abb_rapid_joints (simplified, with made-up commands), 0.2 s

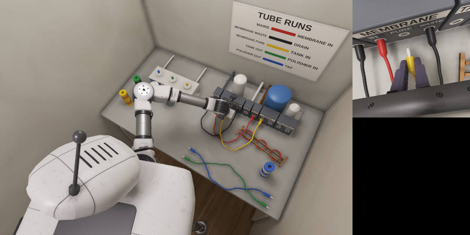R joints -21 101 109 111 112 61 -77, 719 -270 878, 38 -14 -91, -37 -93 -1, 13. Torso joints 678. Base. Camera 105 -271 1993, 43 22 -87, 20 -97 -15
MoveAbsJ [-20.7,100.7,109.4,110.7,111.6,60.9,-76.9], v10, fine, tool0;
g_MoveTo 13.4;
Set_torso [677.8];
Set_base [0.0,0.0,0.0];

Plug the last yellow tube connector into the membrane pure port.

MoveAbsJ [-19.8,100.4,109.3,107.6,109.9,60.5,-73.7], v80, fine, tool0;
g_MoveTo 0.0;
Set_base [0.1,-0.1,0.0];
